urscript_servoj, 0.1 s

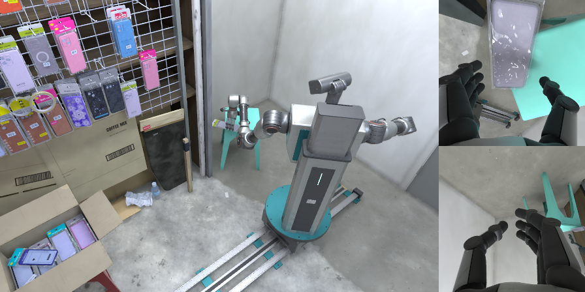R joints 68 50 -125 136 -4 -59 -3, 434 -126 523, 53 35 -77, -55 83 0, 13, tips 0 -16 145, 23 15 147, 0 14 147, -23 14 147. L joints 21 20 9 91 18 -110 159, 544 516 486, 9 -1 -100, 97 -21 9, 101, tips 0 60 145, 23 -59 146, 0 -59 146, -23 -59 147. Torso joints 402. Base. Camera -1207 367 1937, 71 10 -69, 15 -99 1
servoj([1.1803, 0.8712, -2.1882, 2.3657, -0.0775, -1.0343, -0.0477]) # right
rq_move(229) # right
set_thumb([0.000, -0.016, 0.145]) # right
set_index([0.023, 0.015, 0.147]) # right
set_middle([0.000, 0.014, 0.147]) # right
set_ring([-0.023, 0.014, 0.147]) # right
servoj([0.3717, 0.3523, 0.1637, 1.5857, 0.3120, -1.9156, 2.7715]) # left
rq_move(51) # left
set_thumb([0.000, 0.060, 0.145]) # left
set_index([0.023, -0.059, 0.146]) # left
set_middle([0.000, -0.059, 0.146]) # left
set_ring([-0.023, -0.059, 0.147]) # left
set_torso([0.402])
set_base([0.000, 0.000, 0.0000])

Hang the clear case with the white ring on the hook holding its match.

servoj([1.1798, 0.8716, -2.1882, 2.3649, -0.0783, -1.0330, -0.0475]) # right
rq_move(230) # right
set_index([0.023, 0.014, 0.147]) # right
set_middle([0.000, 0.014, 0.146]) # right
set_ring([-0.023, 0.014, 0.146]) # right
servoj([0.4193, 0.4065, 0.1455, 1.4926, 0.3245, -1.9004, 2.7451]) # left
rq_move(58) # left
set_thumb([0.000, 0.057, 0.145]) # left
set_index([0.023, -0.057, 0.146]) # left
set_middle([0.000, -0.057, 0.146]) # left
set_ring([-0.023, -0.057, 0.147]) # left
set_base([0.000, 0.000, 0.0002])
